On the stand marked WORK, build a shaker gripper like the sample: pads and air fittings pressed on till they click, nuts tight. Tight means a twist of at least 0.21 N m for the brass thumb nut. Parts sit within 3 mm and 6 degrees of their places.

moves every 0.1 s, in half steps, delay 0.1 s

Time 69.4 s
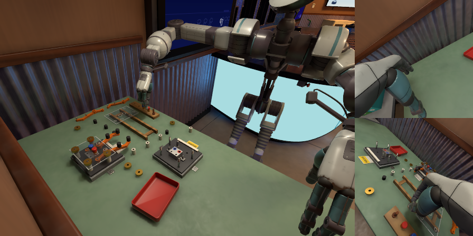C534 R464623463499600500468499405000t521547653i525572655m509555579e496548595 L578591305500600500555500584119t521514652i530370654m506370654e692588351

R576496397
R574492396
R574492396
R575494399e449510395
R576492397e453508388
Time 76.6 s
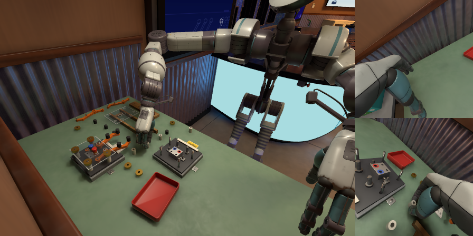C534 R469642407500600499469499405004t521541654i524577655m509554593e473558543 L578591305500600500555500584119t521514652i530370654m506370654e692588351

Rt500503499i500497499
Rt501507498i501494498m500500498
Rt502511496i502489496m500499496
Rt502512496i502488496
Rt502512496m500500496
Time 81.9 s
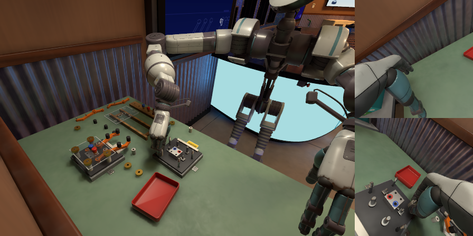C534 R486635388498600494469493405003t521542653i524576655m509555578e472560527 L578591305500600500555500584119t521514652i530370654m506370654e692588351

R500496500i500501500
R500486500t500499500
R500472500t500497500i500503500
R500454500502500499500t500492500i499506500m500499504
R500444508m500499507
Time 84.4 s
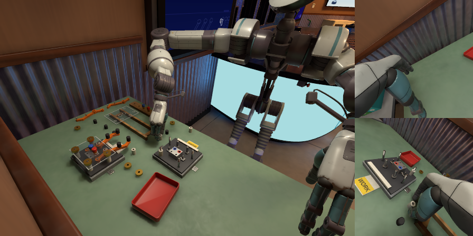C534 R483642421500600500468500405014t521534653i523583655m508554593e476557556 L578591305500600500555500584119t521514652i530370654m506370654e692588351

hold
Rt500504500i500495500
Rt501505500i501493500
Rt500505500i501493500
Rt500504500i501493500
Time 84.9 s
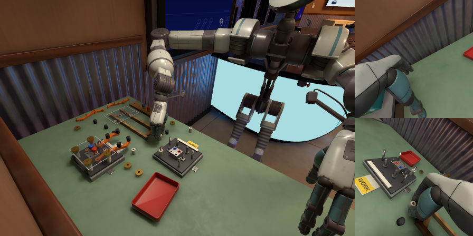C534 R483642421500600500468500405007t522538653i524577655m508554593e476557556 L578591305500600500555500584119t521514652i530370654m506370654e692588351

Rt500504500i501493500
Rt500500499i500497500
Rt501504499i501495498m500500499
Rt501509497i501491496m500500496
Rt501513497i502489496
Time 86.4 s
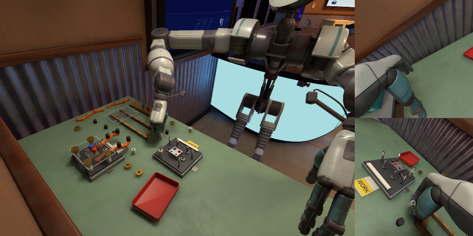C534 R483638421500600500464500407003t521540653i524573655m508555579e476556557 L578591305500600500555500584119t521514652i530370654m506370654e692588351

R524426467500532500500e488486462
R538428445500538500500e483496426
R547440433502542500500e479500398
R545446433502546500500e480496384
R535468449502540500500
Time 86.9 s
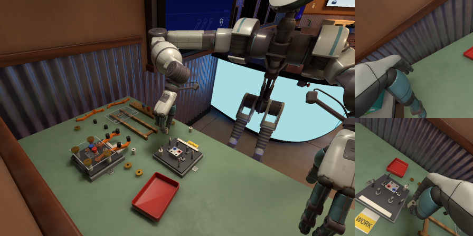C534 R493620407501600499434500425003t521540653i524573655m508556579e472554538 L578591305500600500555500584119t521514652i530370654m506370654e692588351

R518500476501526502500
R506514493501512502500
hold
hold
hold
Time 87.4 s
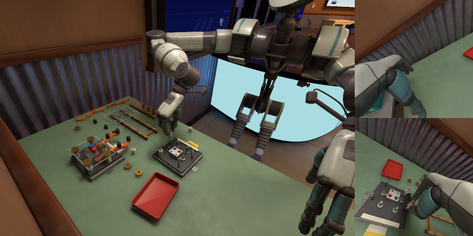C534 R495621404501600500425500434003t521540653i524573655m508556579e471555530 L578591306500600500555500584119t521514652i530370654m506370654e692588351

R500502498
hold
hold
R501502502499500504500
R501506502499500506500
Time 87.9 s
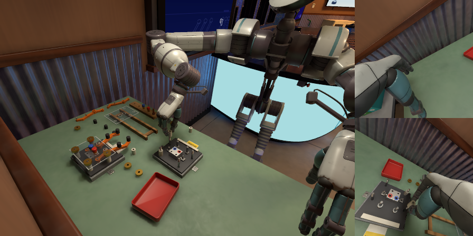C534 R495621404499600500425499434003t521540653i524573655m508556579e471556529 L578591305500600500555500584119t521514652i530370654m506370654e692588351

R501508502
R500506500
R500506500
R500506500
R500506500
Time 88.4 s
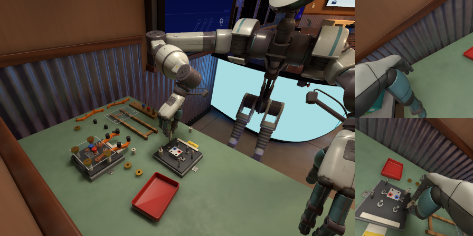C534 R495623404498600500425498434003t521540653i524573655m508556579e471556529 L578591305500600500555500584119t521514652i530370654m506370654e692588351

R500506500
R500506500
hold
R500500500
hold
R500500500
R500510500
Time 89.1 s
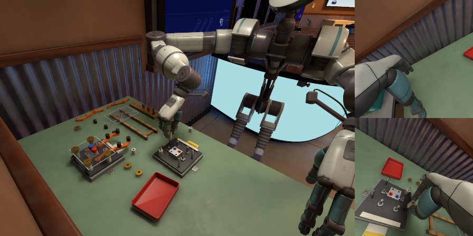C534 R495624404498600499425498434003t521540653i524573655m508556579e471557529 L578591305500600500555500584119t521514652i530370654m506370654e692588351

R500520500
R500534500
R500542500t503511497
R500536500e501508496
R500524500
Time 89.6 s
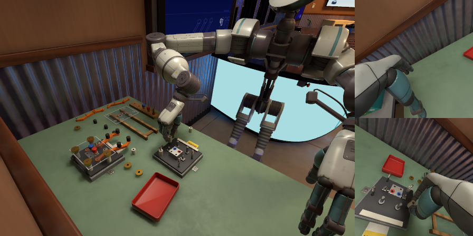C534 R495632404498600500425498434003t522540653i524573655m508556579e472560528 L578591305500600500555500584119t521514652i530370654m506370654e692588351

R500514500
R502512500
R500506498
R500504498
hold
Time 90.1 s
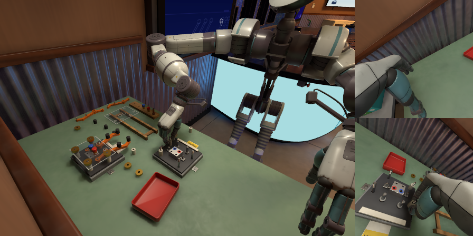C534 R495635404498600499425498434003t522540653i524573655m508556579e472561528 L578591305500600500555500584119t521514652i530370654m506370654e692588351

hold
hold
Rt501506499i500495499
R500498500t501500500i500499500
Rt500499500i500501500
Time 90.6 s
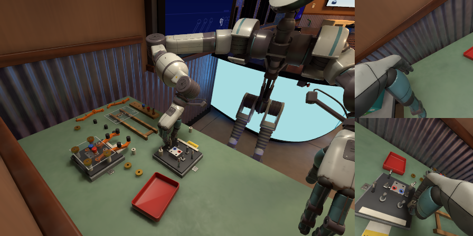C534 R495635404498600499425498434004t522540653i524574655m508556579e472561528 L578591305500600500555500584119t521514652i530370654m506370654e692588351

R500496500
R500484500t500499500
R498468500i500501500
R490448498500492500500t500495500i499505500m500500501
R477440494500484500500t500493500i499508500m500500502
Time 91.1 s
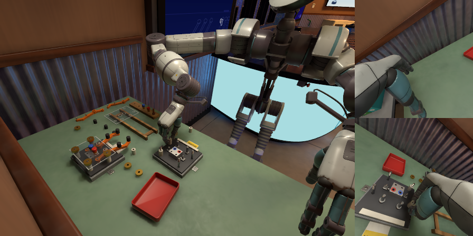C534 R495631404498600499425498434007t522538653i524575655m508556579e472560529 L578591305500600500555500584119t521514652i530370654m506370654e692588351

R438460485500474498500t500494500m500499509e500472533
R399492476501466496500m500499506e502482535
R375510472501462496500t500501500m500499509e502492525
R373518472499464498500t500502500m500500507e501498513
R385524475497464497500e499498496
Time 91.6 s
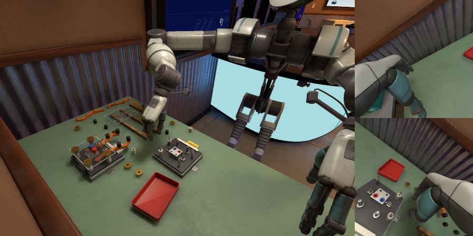C534 R476624400499600501444500417017t522531653i523583655m509554587e472555535 L578591305500600500555500584119t521514652i530370654m506370654e692588351

R402530479498466500500t500502500e499504487
R438534485498474500500m500500501
R471534493498486500500
R490526500498494500500
hold
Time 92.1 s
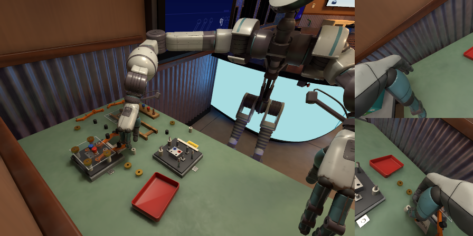C534 R455632395500600500468501405014t522534653i523583655m509554592e472556532 L578591305500600500555500584119t521514652i530370654m506370654e692588351

hold
hold
hold
hold
R502510500
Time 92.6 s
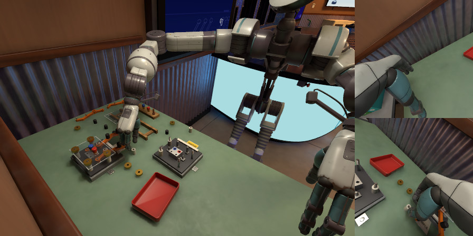C534 R454633395500600500468500405014t522534653i523583655m509554593e472557532 L578591305500600500555500584119t521514652i530370654m506370654e692588351

R502522500
R500534500500500502500
R500538500
R500532500
R500520500
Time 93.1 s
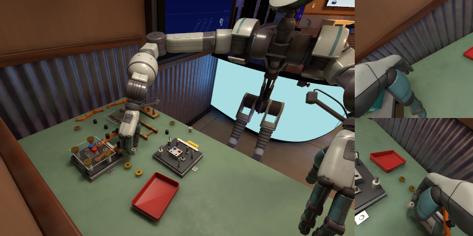C534 R455641395500600500468500405014t522534653i523583655m509554593e472559532 L578591305500600500555500584119t521514652i530370654m506370654e692588351

R500508500
hold
hold
Rt499502500i500496500
Rt499505500i500493500
Rt500505500i501493500
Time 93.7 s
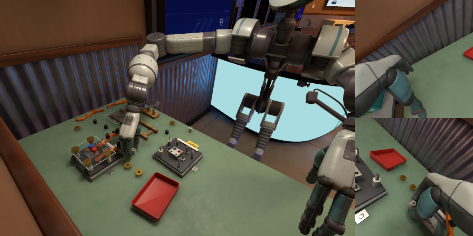C534 R455642395500600499468499405012t521535653i523581655m509554593e472560531 L578591305500600500555500584119t521514652i530370654m506370654e692588351

Rt500505500i501493500
Rt500505500i501493500
Rt500500499i500497500
Rt501504499i501494498m500500499
Rt501509497i501490496m500500496
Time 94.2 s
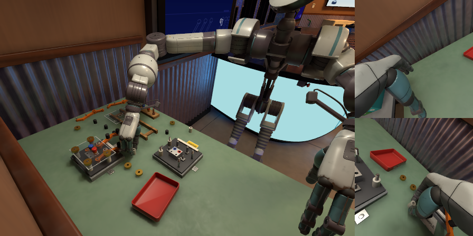C534 R455642395500600499468499405004t521539654i524574656m509554593e472560531 L578591305500600500555500584119t521514652i530370654m506370654e692588351

Rt501513497i502488496
Ri502490496m500500496
Rt502513497i502489497m500500496
Rm500500496
Rm500500496
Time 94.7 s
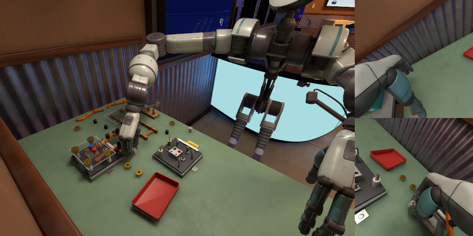C534 R454642395500600499468499405002t521541653i524573655m509554586e472560531 L578591305500600500555500584119t521514652i530370654m506370654e692588351

R500498500
R500484500500504500500i502488496m500500496
R505466497500508500500
R526444488500518500500m500500497e497478493
R551432477502530500500m500501498
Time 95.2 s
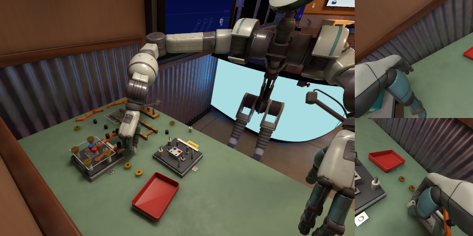C534 R455637395500600499464499407002t521541653i525573655m509554581e472558532 L578591305500600500555500584119t521514652i530370654m506370654e692588351

R581436464502536500500
R601450454502538500500
R609460450502538500500e499494419
R609460448500538500500e502490404
R611462448502540500500e507492391
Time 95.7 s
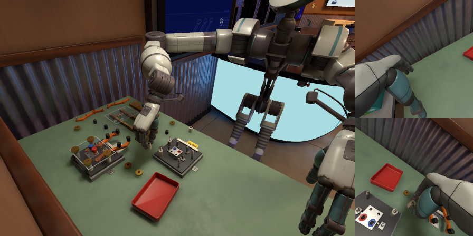C534 R479622384500600499435499424003t521541653i525573655m509555579e471555515 L578591305500600500555500584119t521514652i530370654m506370654e692588351

R609464450502540500500e514494380
R601480454502540500500e520498379
R583500460502538500500e524506391
R551520475502526500500
R518532492502514500500
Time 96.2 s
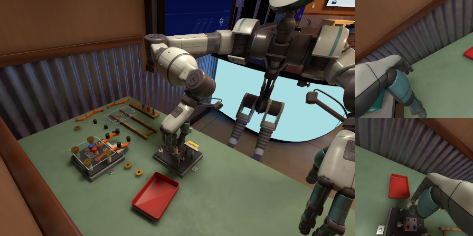C534 R505617372501600498413500451003t521541653i525573655m509555579e476556489 L578591305500600500555500584119t521514652i530370654m506370654e692588351

R501526502502506500500
hold
hold
hold
hold
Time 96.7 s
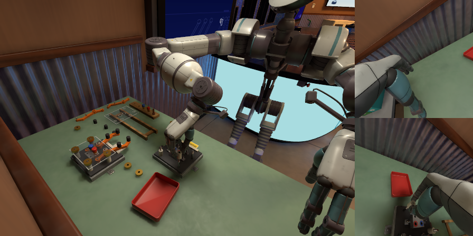C534 R505621372500600499411500455003t521541653i525573655m509555579e476558488 L578591306500600500555500584119t521514652i530370654m506370654e692588351

hold
R500502502499500504500
R501504504498500508500
R501506502499500506500
R500506500
